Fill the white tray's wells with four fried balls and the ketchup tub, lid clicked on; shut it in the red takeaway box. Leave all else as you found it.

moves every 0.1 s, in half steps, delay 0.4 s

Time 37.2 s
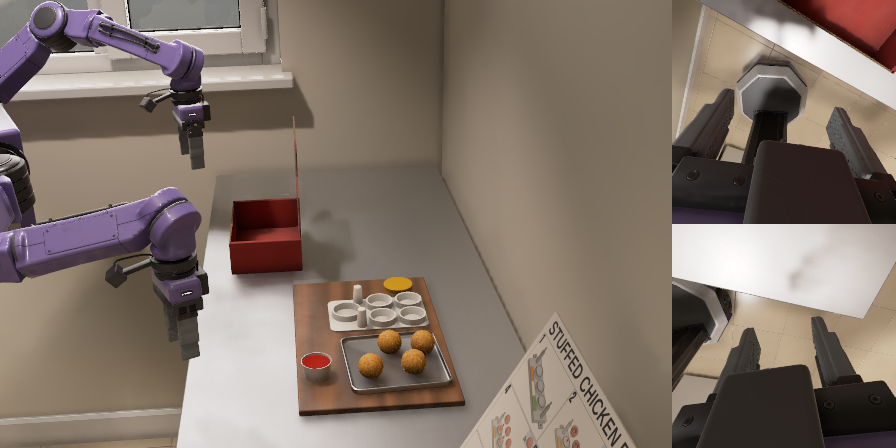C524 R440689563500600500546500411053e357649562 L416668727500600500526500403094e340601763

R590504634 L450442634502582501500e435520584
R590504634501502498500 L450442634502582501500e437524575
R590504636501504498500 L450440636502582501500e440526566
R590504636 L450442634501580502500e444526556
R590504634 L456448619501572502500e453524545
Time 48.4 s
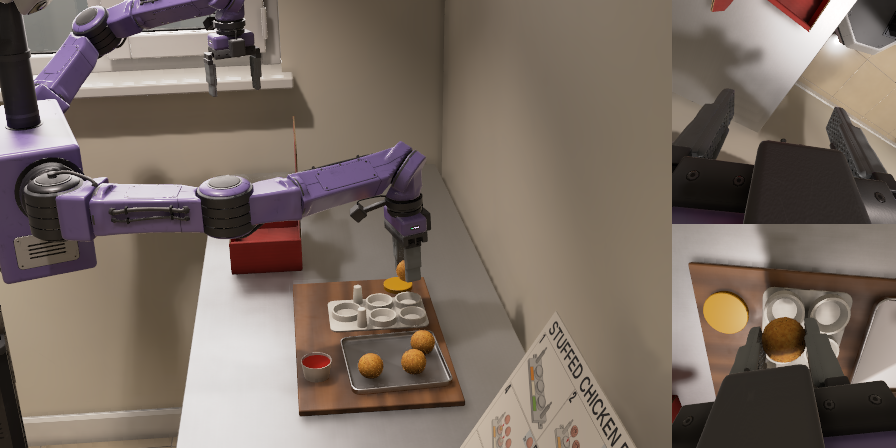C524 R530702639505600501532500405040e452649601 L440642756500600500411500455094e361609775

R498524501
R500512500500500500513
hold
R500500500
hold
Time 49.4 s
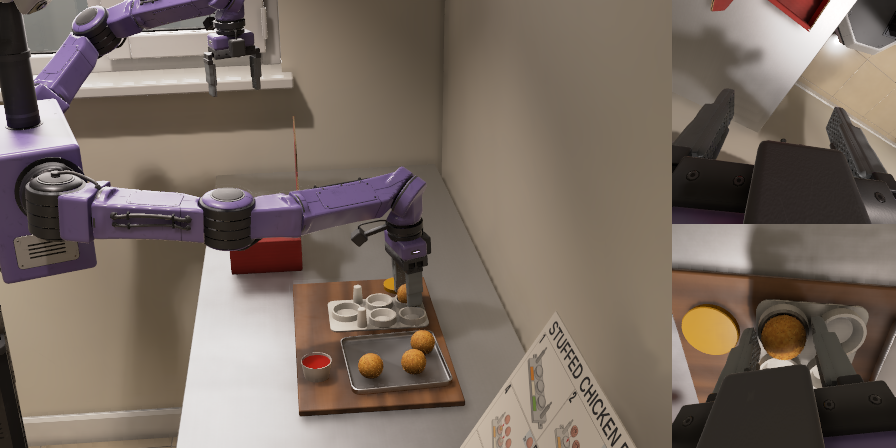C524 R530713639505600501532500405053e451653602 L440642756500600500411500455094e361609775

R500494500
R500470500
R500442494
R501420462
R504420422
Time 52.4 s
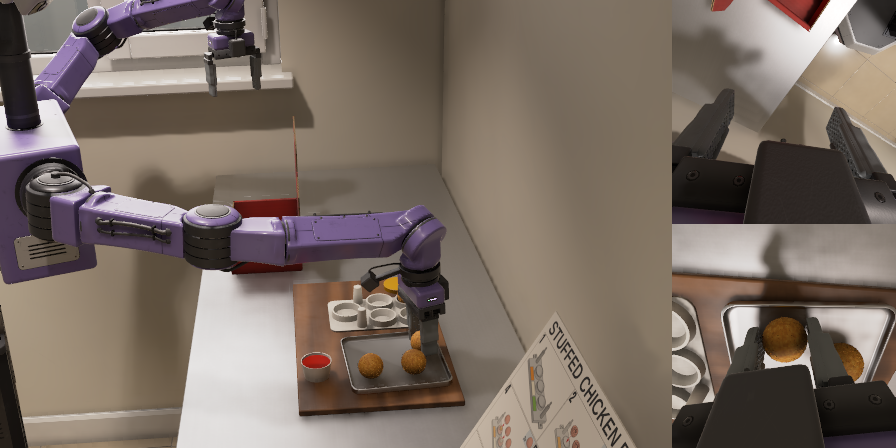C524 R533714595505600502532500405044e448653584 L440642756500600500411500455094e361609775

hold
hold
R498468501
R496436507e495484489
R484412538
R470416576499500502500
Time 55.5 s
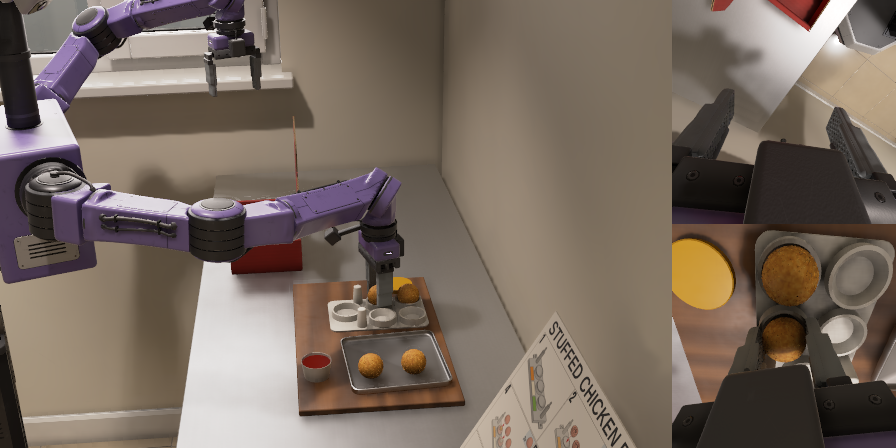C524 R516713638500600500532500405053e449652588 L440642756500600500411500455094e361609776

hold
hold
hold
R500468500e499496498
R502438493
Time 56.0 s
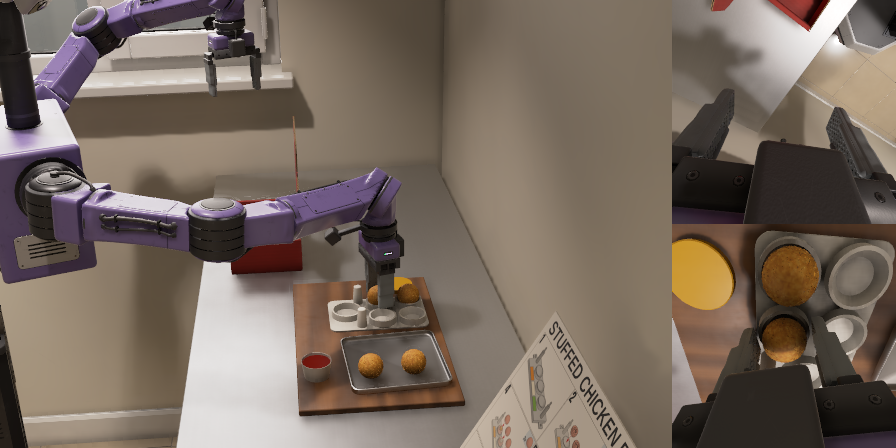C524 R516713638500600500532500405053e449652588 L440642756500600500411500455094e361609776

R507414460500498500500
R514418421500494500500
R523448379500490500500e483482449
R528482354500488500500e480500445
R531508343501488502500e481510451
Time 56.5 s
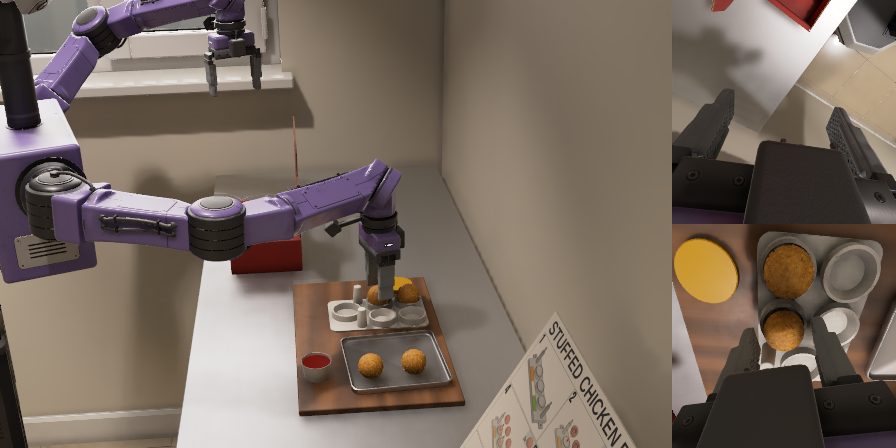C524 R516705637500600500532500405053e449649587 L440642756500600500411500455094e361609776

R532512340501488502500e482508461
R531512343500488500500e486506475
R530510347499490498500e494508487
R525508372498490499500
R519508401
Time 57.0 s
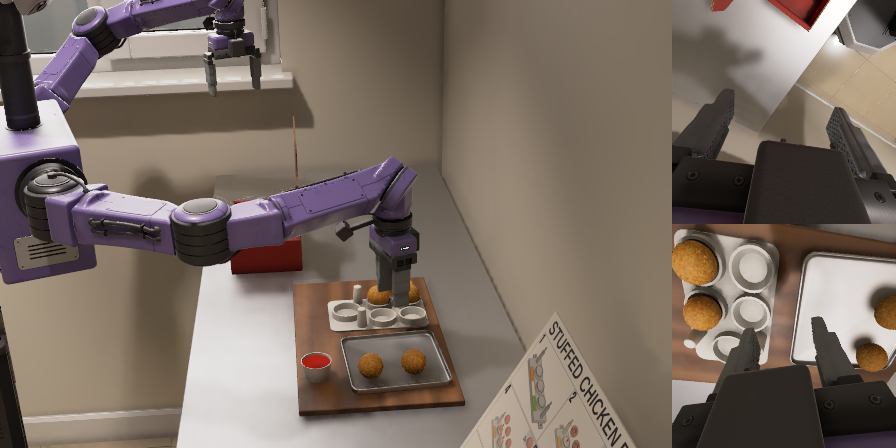C524 R523700606500600501540501408053e445648576 L440642756500600500411500455094e361609775

R511506445
R505502476
hold
hold
R500500500500498500500
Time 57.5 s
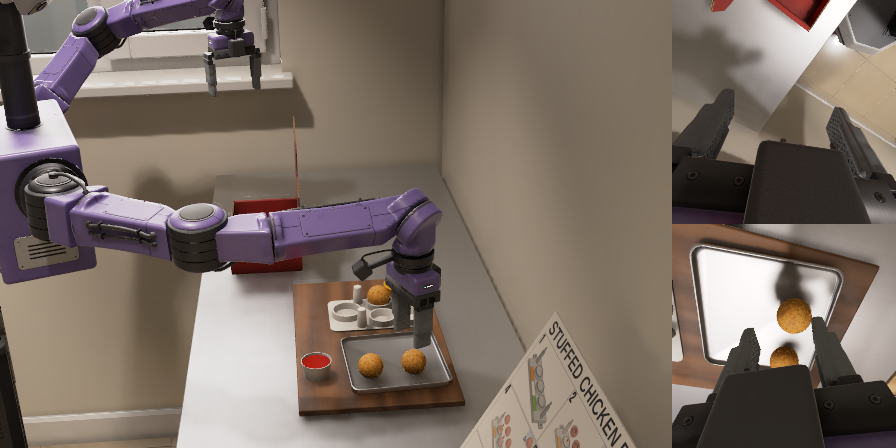C524 R528702580500600500546501411053e444649575 L440642756500600500411500455094e361609775

R500500500
hold
R501502502
R501516502
R501534502
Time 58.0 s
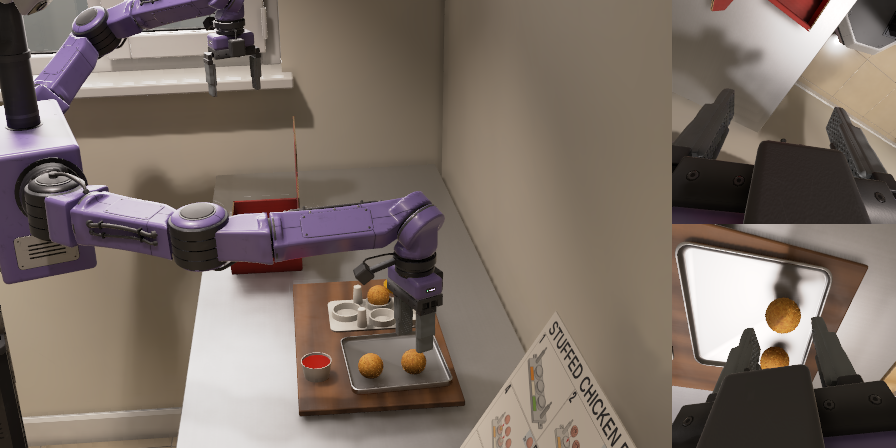C524 R528702579500600500547500412053e444649575 L440642756500600500411500455094e361609775

R501546502
R500546500500502500497
R498544501
R498538501500500500497
R498526501
R500512500500500500497
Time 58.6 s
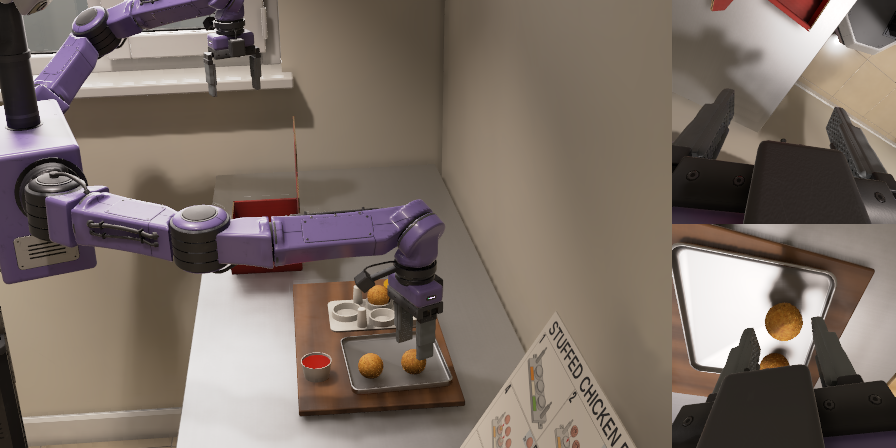C524 R528707580500600500547500412053e445651576 L440642756500600500411500455094e361609775

hold
R500500500499500498497
hold
R500498500500500500497
hold
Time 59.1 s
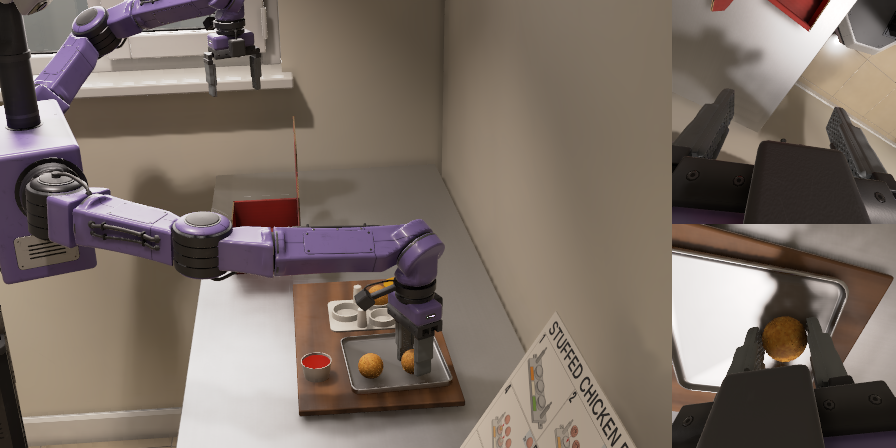C524 R528714580499600500546500411044e445653576 L440642756500600500411500455094e361609775

hold
R500500500
hold
hold
R500468500
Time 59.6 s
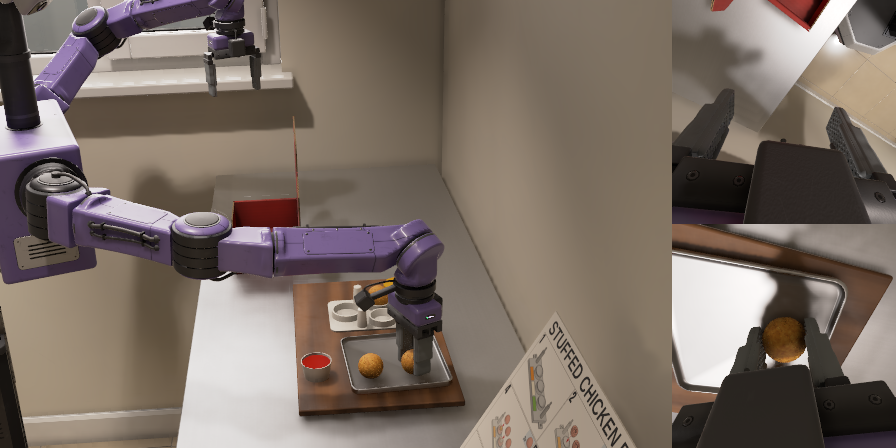C524 R528714580500600500546500411040e445653576 L440642756500600500411500455094e361609775

R500438506500498500500
R503412539501488498500e500474500
R504416578501476498500e506478513
R508444621503464497500e515486531
R512480647503456497500e519494549
R511508659503452497500e522506562
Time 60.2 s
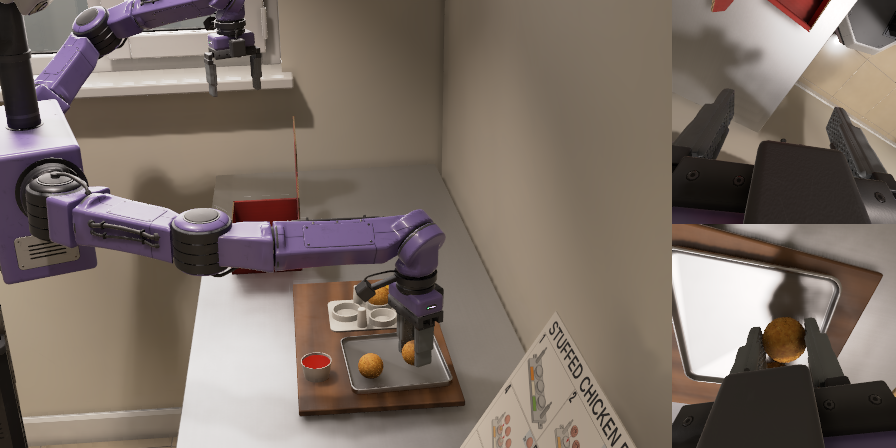C524 R528705581500600500548500412040e444650576 L440642756500600500411500455094e361609775

R513514657503454495500e525512572
R510512633503462497500
R507508600503470497500
R502504558
hold
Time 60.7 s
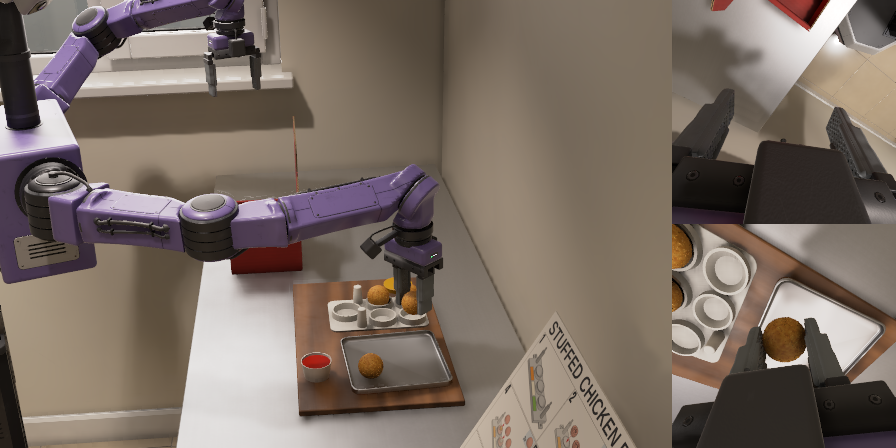C524 R530700612502600503573500432040e449649586 L440642756500600500411500455094e361609775

R499500504502498499500
hold
hold
R500516500
R498534499
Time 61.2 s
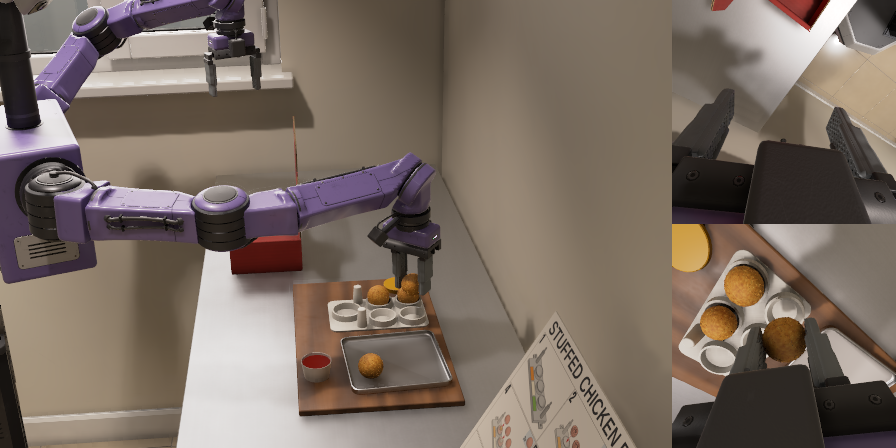C524 R531701625503600504582500442040e451650594 L440642756500600500411500455094e361609775

R498548499
R499548498
R499544498
R500538500
R498526501
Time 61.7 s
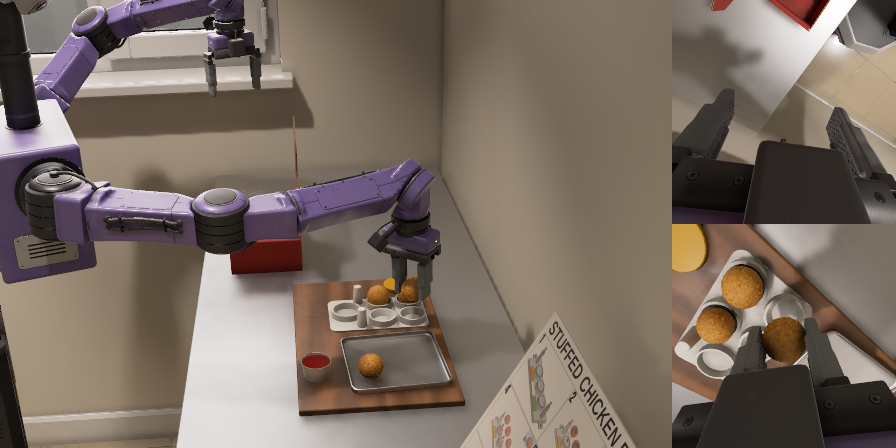C524 R531706625503600505582500442040e450651593 L440642756500600500411500455094e361609775

R500512500500500500513
R500502500
hold
hold
hold
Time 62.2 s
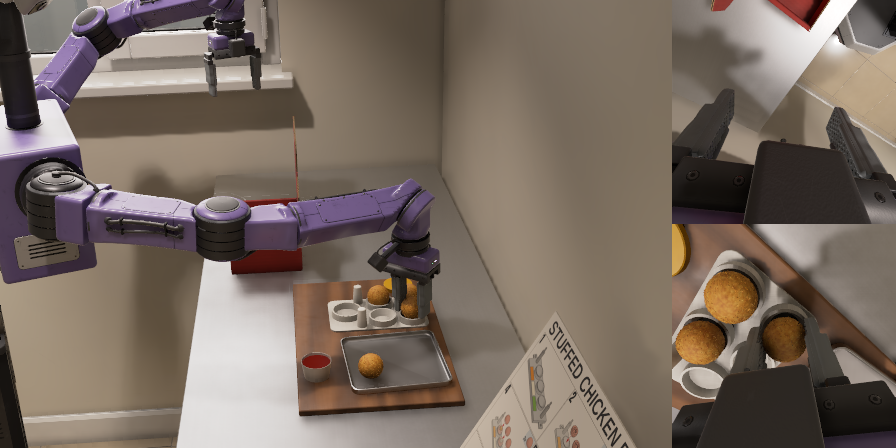C524 R531713625503600505582500442042e450654594 L440642756500600500411500455094e361609775

hold
hold
hold
hold
R500474500
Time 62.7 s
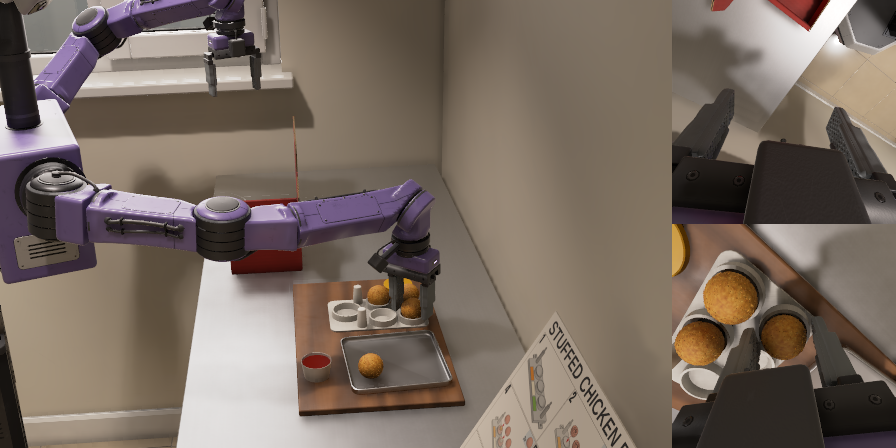C524 R531713625503600505582500442053e450654594 L440642756500600500411500455094e361609775

R498446494500502500500
R488418474498508501500e491472463
R473414443498516501500e482472430
R458440408498526501500e471482400
R449474382499534502500e454494386
R440506366497538505500
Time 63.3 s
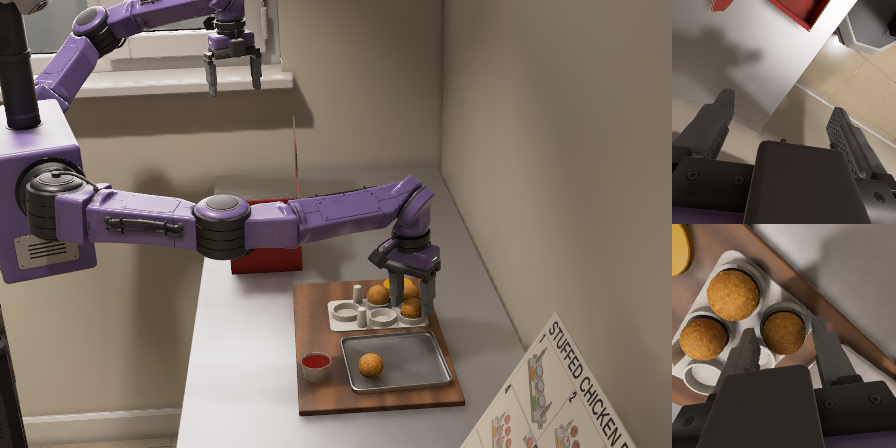C524 R531708624503600505581500442053e450651592 L440642756500600500411500455094e361609775

R439514364497538505500
R440514366497538505500
R440512374497536505500
R449510392497532505500
R462508420497524503500
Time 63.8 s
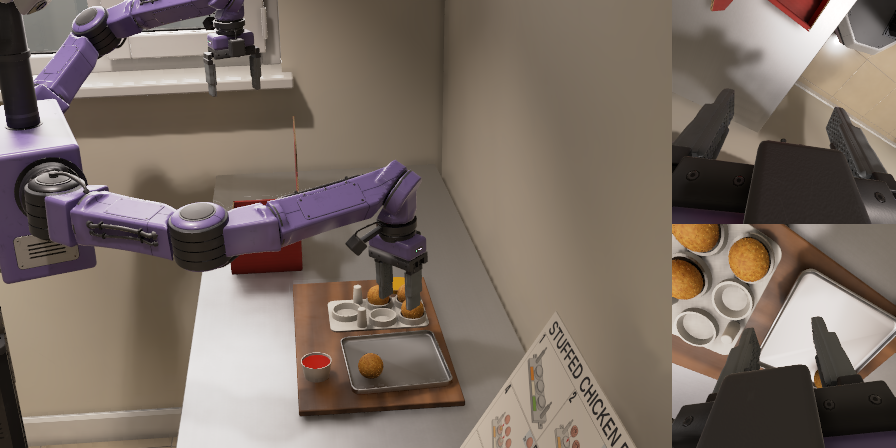C524 R521699603503600502567500426053e440649568 L440642756500600500411500455094e361609776

R480506454499514502500
hold
R499500496
hold
hold
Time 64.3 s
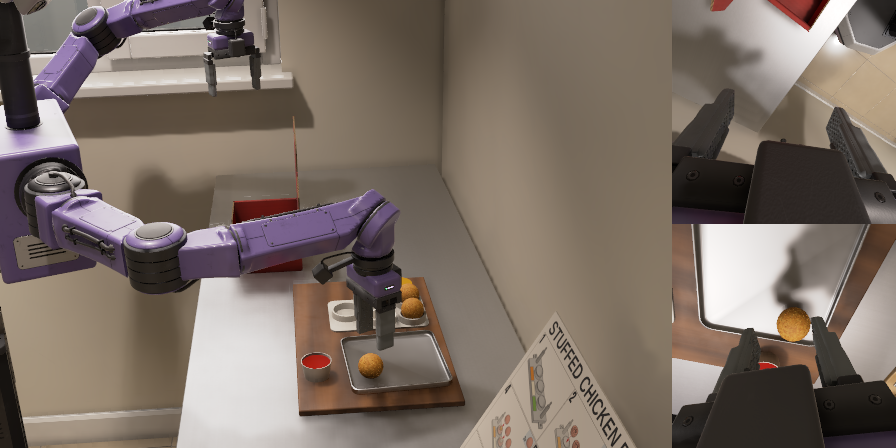C524 R511701579501600500547500412053e429648555 L439642756500600500411500455094e361609776

R498516501
R498534501
R498548501
R500548500500500500497
R500544500
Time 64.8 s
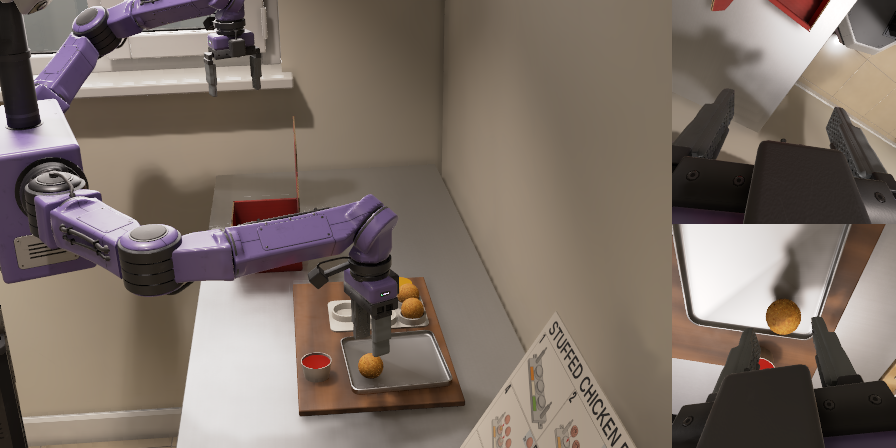C524 R510701577500600500546500411053e429648555 L440642756500600500411500455094e361609776

R500538500500500500497
R498526501
R498512501500500500497
hold
R500500500500500500497
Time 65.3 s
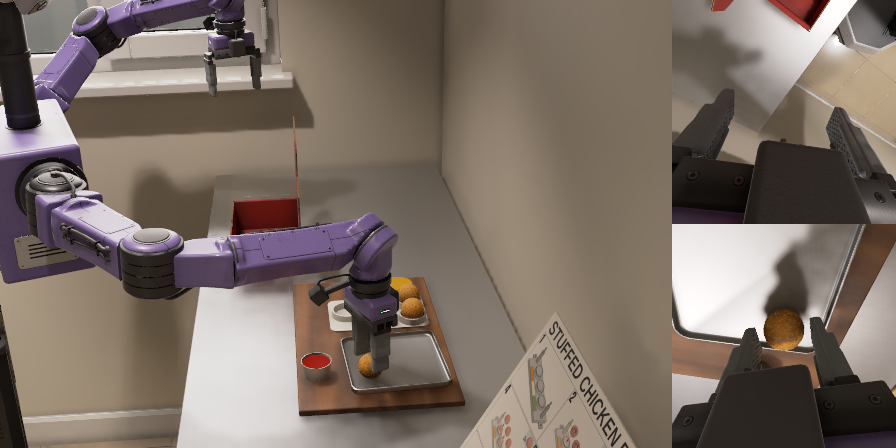C524 R510711577500600500546500411047e429650555 L440642756500600500411500455094e361609776

hold
R500500500500500500497
hold
R500494500
R500468500
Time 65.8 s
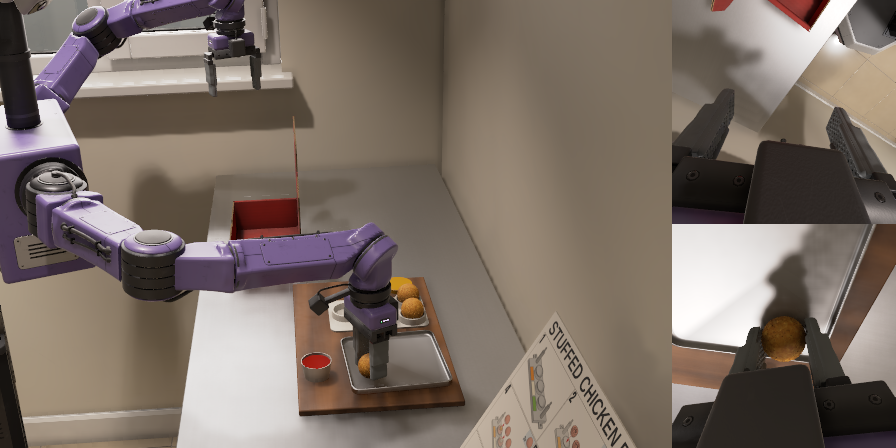C524 R510714577500600500546500411041e429651555 L440642756500600500411500455094e361609776

R502436508500498500500e501492502
R506416542500490500500e512488511
R512418582500482500500e529490529
R518448626500472500500e546494551
R525482649500466500500
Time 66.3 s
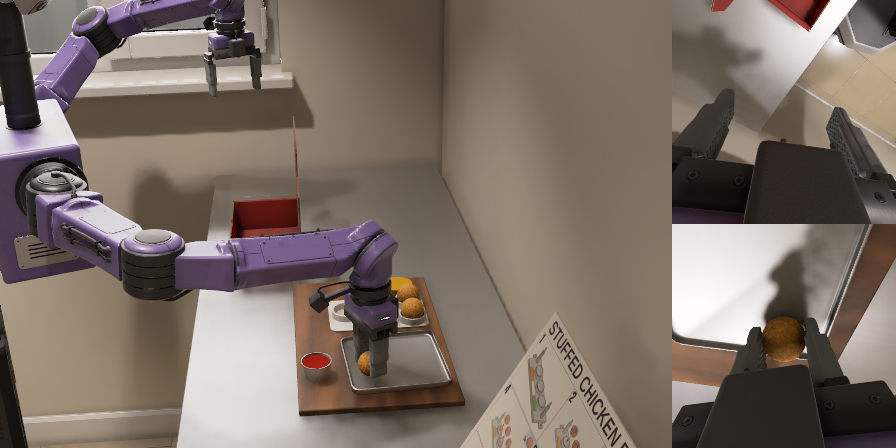C524 R510709577500600500547500411040e429650555 L440642756500600500411500455094e361609776

R527508663500462500500
R526514659500464500500
R519510636500470500500
R513508602500478500500e534508567
R509504558500486500500
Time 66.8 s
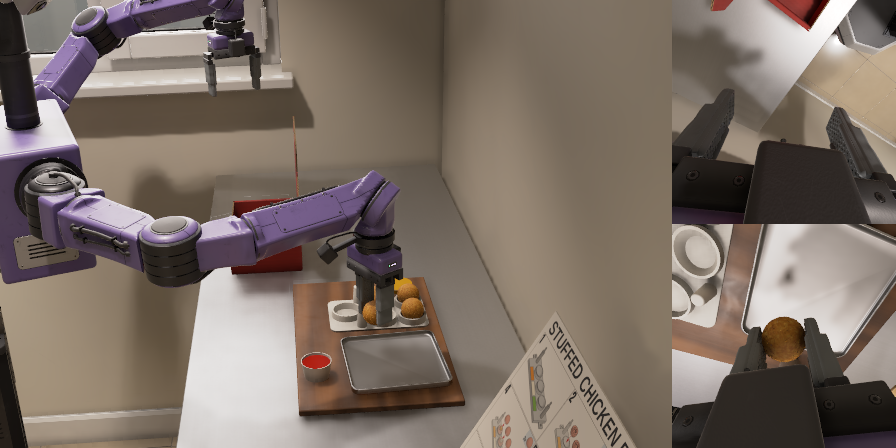C524 R514699603500600500563500423040e439649566 L440642756500600500411500455094e361609775

hold
R501500504
R499500498501500498500
hold
hold
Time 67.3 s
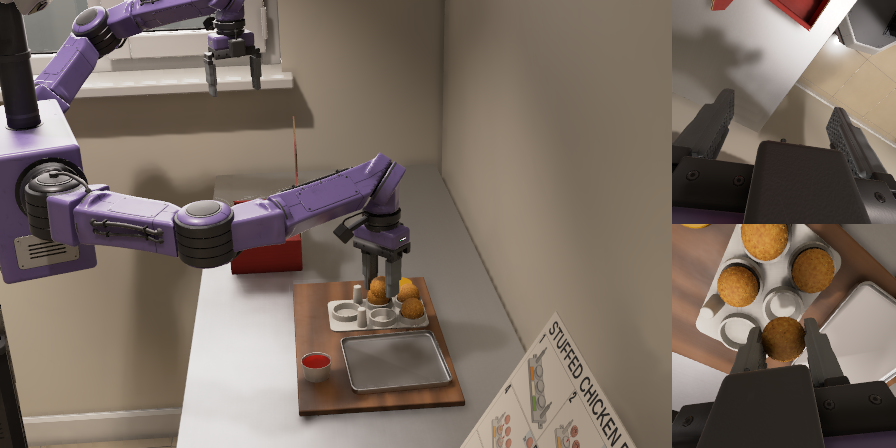C524 R517701624499600499575500434040e446650579 L440642756500600500411500455094e361609775

hold
R500518500
R500536500
R500548500
R500546500
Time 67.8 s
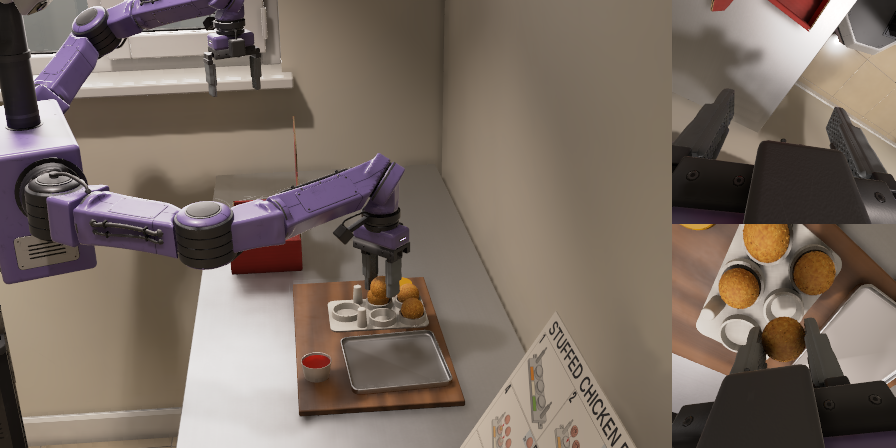C524 R517701624500600500575500434040e446650579 L440642756500600500411500455094e361609775

R500542500
R500538500
R500526500
R500512500500500500513
hold
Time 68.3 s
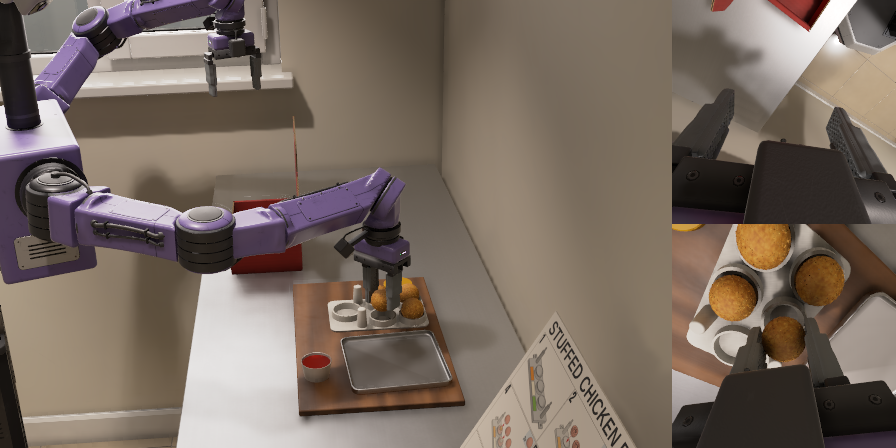C524 R517710624500600500575500434040e446652579 L440642756500600500411500455094e361609775

hold
hold
hold
hold
R500476500
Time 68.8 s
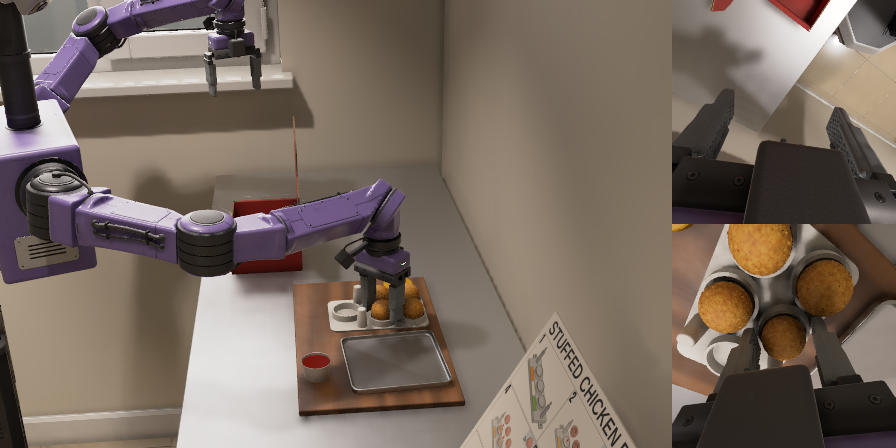C524 R517713624500600500575500434053e446653579 L440642756500600500411500455094e361609775

R501450504e503488503
R505420526502498499500e506478515
R513416552504494499500e518476541
R525442591505488496500e525480570
R533480618507484494517e530496595
R535512632507482494500
R535528627507484494500
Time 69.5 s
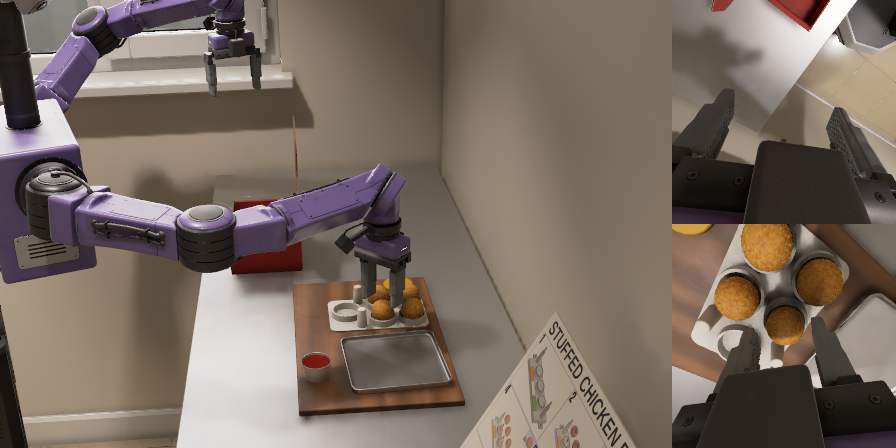C524 R518702627501600501576500435053e447650581 L440642756500600500411500455094e361609776

R529532604507488494500
R520530575505490494500
R512520540
hold
R502504501
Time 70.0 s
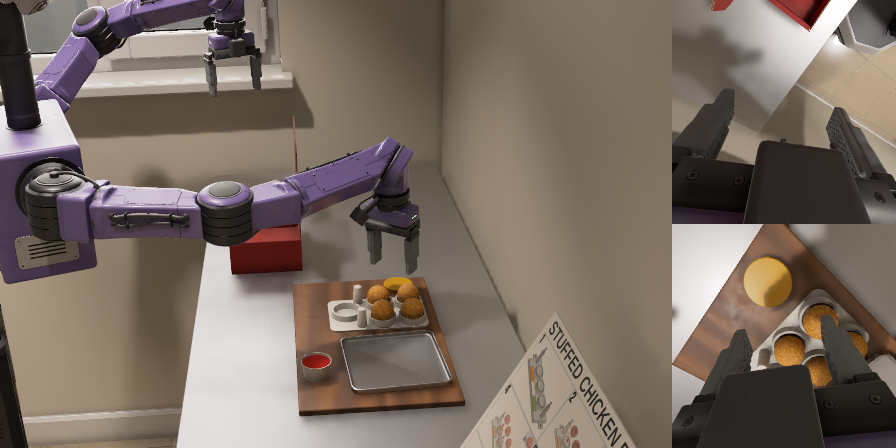C524 R525702653503600506583500445070e452650605 L440642756500600500411500455094e361609775

hold
hold
R500518500504500499500
R500536500505500496500
R501548498505500496500
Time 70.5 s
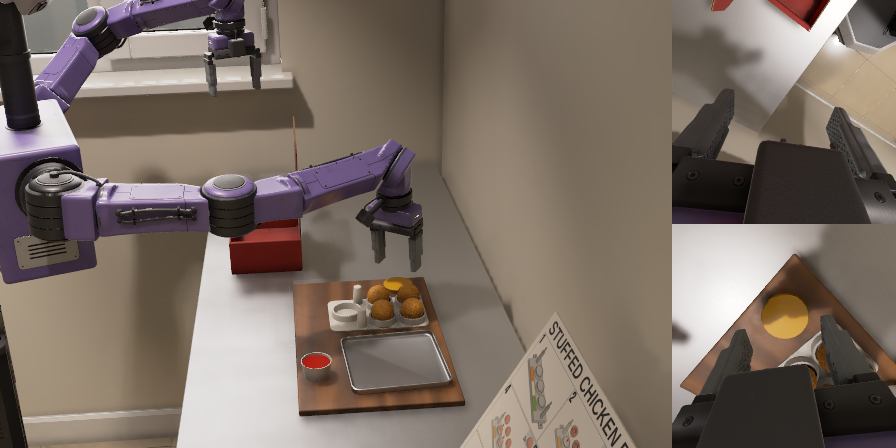C524 R526705658505600507585500447070e452651611 L440642756500600500411500455094e361609775

R501546498503500497497
R500542500
R500538500502500499497e499524502
R501524502
R500512500500500500497
